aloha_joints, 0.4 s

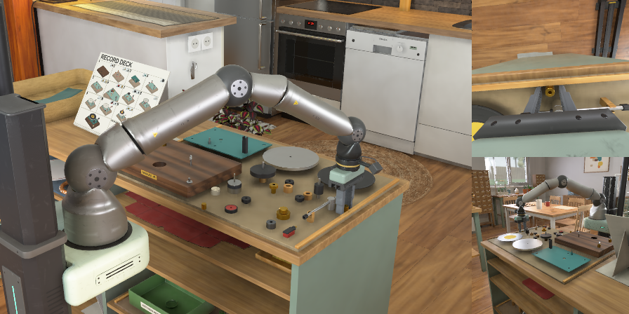R joints 24 60 -8 61 8 60 58, 638 -313 23, 0 0 -100, -100 -1 0, 34. Torso joints 507. Base. Camera -681 -1052 784, 70 60 -38, 66 -75 1
[0.412, 1.045, -0.141, 1.063, 0.139, 1.046, 1.009, 0.31, 0.507, 0.000, 0.000, 0.000]

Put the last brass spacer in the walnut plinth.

[0.412, 1.046, -0.141, 1.065, 0.139, 1.043, 1.008, 0.12, 0.507, 0.000, 0.000, 0.000]
